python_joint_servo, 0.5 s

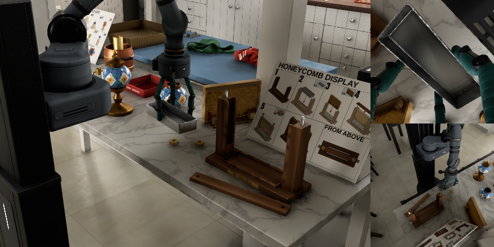R joints -57 88 36 123 -5 25 -122, 414 -26 874, 0 1 -100, -99 11 0, 97. Torso joints 783. Base. Camera -420 -992 1424, 61 67 -42, 74 -67 1
arm.servo_j([-0.992, 1.529, 0.622, 2.149, -0.091, 0.436, -2.123])
arm.gripper.move(0.097)
torso.move(0.783)
base.move(0.000, 0.000, 0.000)

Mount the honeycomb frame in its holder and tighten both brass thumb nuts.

arm.servo_j([-0.709, 1.551, 0.700, 2.034, -0.120, 0.481, -2.479])
arm.gripper.move(0.087)
